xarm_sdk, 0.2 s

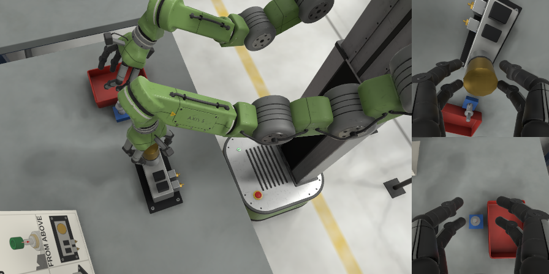R 659 -176 188, 64 1 -77, 2 -100 0, 49, tips 18 -33 147, 18 33 147, -18 33 147, -18 -33 147. L 613 40 134, 0 0 -100, 93 38 0, 55, tips 19 36 147, 18 -36 147, -18 -37 147, -18 36 147. Base. Camera 652 389 966, -21 -37 -91, -94 33 9
right.set_servo_cartesian([659.2, -176.0, 187.5, 179.9, -40.0, 1.4])
right.set_gripper_position(333)
right.move_thumb(18.4, -32.8, 146.8)
right.move_index(18.4, 32.5, 146.9)
right.move_middle(-18.4, 32.5, 146.9)
right.move_ring(-18.4, -33.0, 147.0)
left.set_servo_cartesian([612.7, 40.0, 134.2, 179.8, 0.0, 112.3])
left.set_gripper_position(374)
left.move_thumb(18.5, 35.9, 146.6)
left.move_index(18.4, -35.6, 146.9)
left.move_middle(-18.4, -36.5, 146.8)
left.move_ring(-18.4, 36.1, 147.0)
base.move(0.0, 0.0, 0.0)

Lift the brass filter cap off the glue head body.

right.set_servo_cartesian([659.1, -176.0, 187.6, 179.8, -40.0, 1.5])
right.set_gripper_position(334)
right.move_thumb(18.4, -32.6, 146.8)
right.move_index(18.4, 33.4, 147.1)
right.move_middle(-18.4, 33.4, 147.1)
right.move_ring(-18.4, -33.4, 147.1)
left.set_servo_cartesian([612.5, 40.7, 133.7, 179.8, 0.0, 110.0])
left.set_gripper_position(377)
left.move_thumb(18.5, 35.8, 146.7)
left.move_index(18.4, -35.5, 147.0)
left.move_middle(-18.4, -36.6, 146.9)
left.move_ring(-18.4, 36.0, 147.0)
base.move(0.1, 0.0, 0.0)
